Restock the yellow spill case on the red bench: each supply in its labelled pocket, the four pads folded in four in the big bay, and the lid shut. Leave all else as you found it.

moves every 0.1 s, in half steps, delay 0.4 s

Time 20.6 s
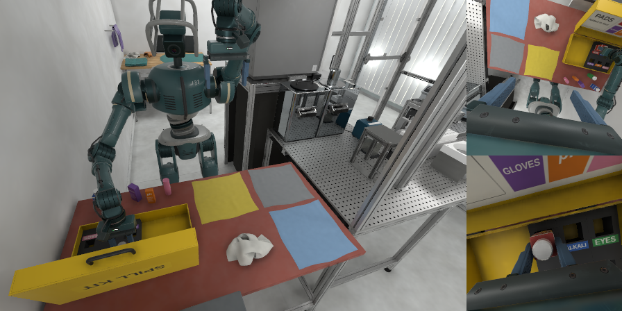C537 R411688354507597476404500470042e369640432 L498562424500600500405500470110e516529494

R500502500
R500508500
R502514500
R502516500
R500516502
R500514502
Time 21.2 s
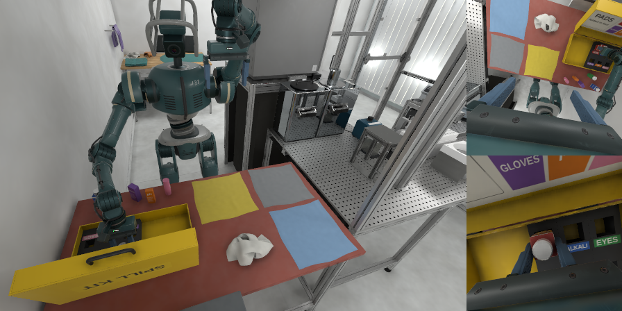C537 R411689354507597476404500470042e369640432 L498562424500600500405500470110e516529494

R500512500
R500510500
R500506500
hold
hold
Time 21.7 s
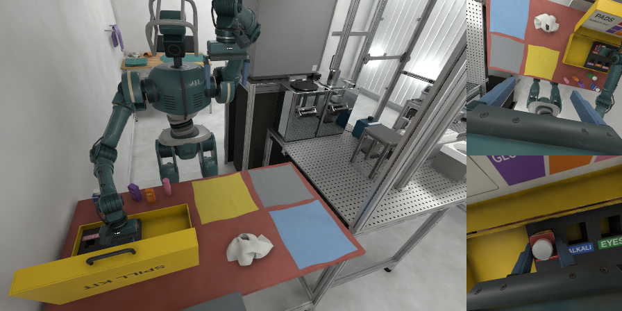C537 R411694354507597476404500470042e370641433 L498562424499600500405500470110e516529494

hold
R500502500502500500514
hold
hold
hold
hold
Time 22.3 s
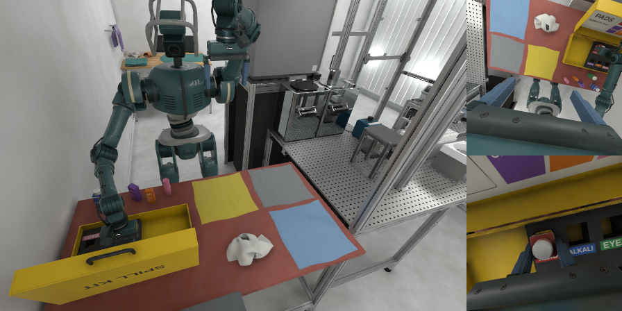C537 R411695354507597476404500470042e370642433 L498562425499600500405500470110e516529494

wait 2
Re510512505
Re521520510
R500500500e525522514
Re525520512
hold
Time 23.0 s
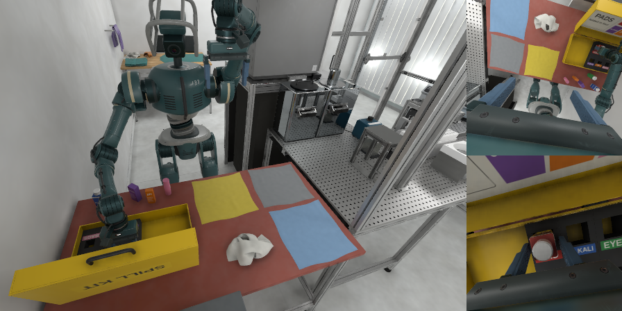C537 R411695354508597476404500470056e371642433 L498562424499600500405500470110e516529494

hold
hold
R498492498
R500484500
R500478500
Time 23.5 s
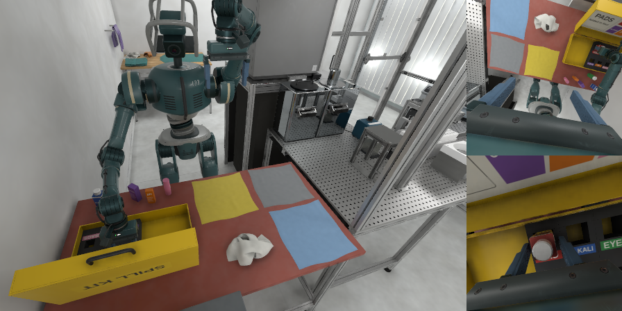C537 R411695354508597477405501470056e376646435 L498562425499600500405500470110e516530494

R500472500
R500462500
R498456502
R493452509
R487450517500500500504
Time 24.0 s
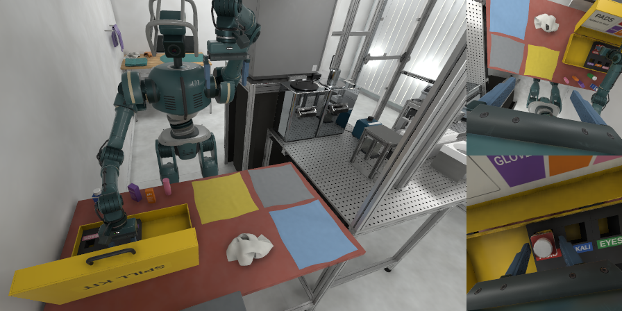C537 R411692354508597476404500470056e376646435 L498562425499600500405500470110e516529494

R476456530
R467466541500500500503
R460476549500502500500
R458482552
R456490552502504500500
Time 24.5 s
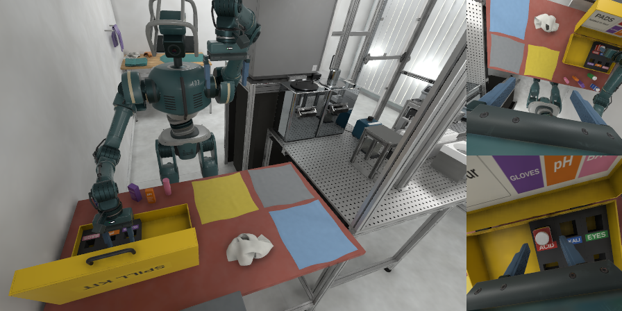C537 R409679356508597476404500470060e373644434 L498562424499600500405500470110e516529494

R454496554502506500500
R454498554500506500500
R454500554500506500500
R454500552500506500500e462512547
R454502554502506500500
